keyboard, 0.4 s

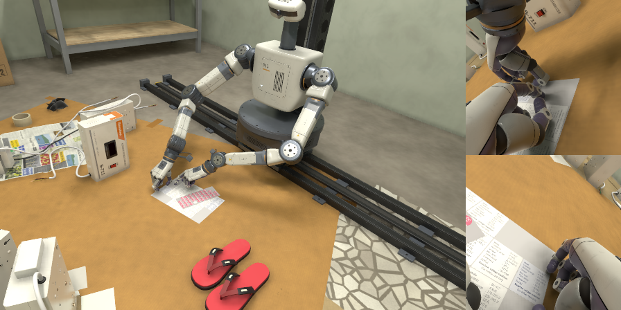R -264 962 1144, -3 100 -5, -57 -6 -82, 27, tips 16 18 106, 16 77 107, 6 43 74, -10 40 66, -22 39 60. L -145 964 1169, -21 98 -2, 97 21 14, 0, tips 33 -78 95, 29 -109 122, 5 -40 64, -10 -38 59, -22 -38 55. Base. Camera 962, 4 55 84, 100 -7 0

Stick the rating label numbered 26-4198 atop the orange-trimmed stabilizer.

R> a3 s5 L> index 1 -1 0
